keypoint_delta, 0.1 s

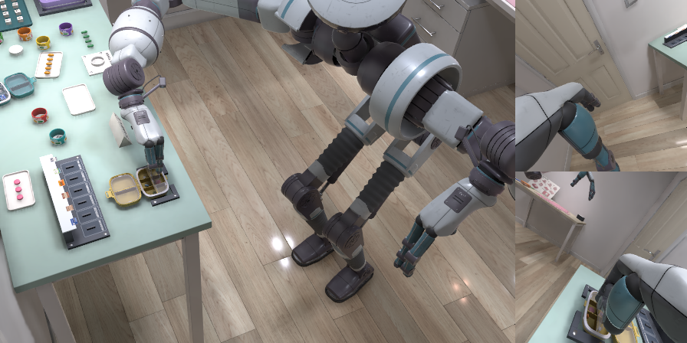R -217 1209 1088, 12 95 -29, 37 -31 -88, 0, tips 29 54 100, 26 60 154, 8 54 93. L 379 978 693, 0 100 0, 79 0 62, 119, tips 21 14 152, 30 -130 154, 6 -130 154. Base. Camera 2066, 3 74 67, 100 -4 0

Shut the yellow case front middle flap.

R495495498t500501500i500500500m500500500 L500500500 B500500500
